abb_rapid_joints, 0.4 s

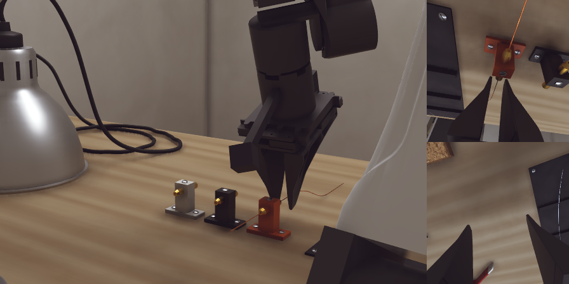R joints 1 28 71 84 90 -1, 399 -294 916, -6 0 -100, -4 100 1, 75. L joints 47 36 77 55 108 56, 377 -20 831, 36 7 -93, -18 98 0, 17. Camera -152 -405 1050, 71 66 -23, 68 -73 0
T_ROB_R: MoveAbsJ [1.0,28.3,70.8,84.1,89.7,-1.1], vmax, fine, tool0;
T_ROB_R: g_MoveTo 75.0;
T_ROB_L: MoveAbsJ [47.5,36.0,77.0,55.2,108.0,56.0], vmax, fine, tool0;
T_ROB_L: g_MoveTo 17.2;

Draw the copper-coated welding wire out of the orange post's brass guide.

T_ROB_L: MoveAbsJ [47.5,36.2,77.2,55.0,108.0,56.0], vmax, fine, tool0;
T_ROB_L: g_MoveTo 8.5;
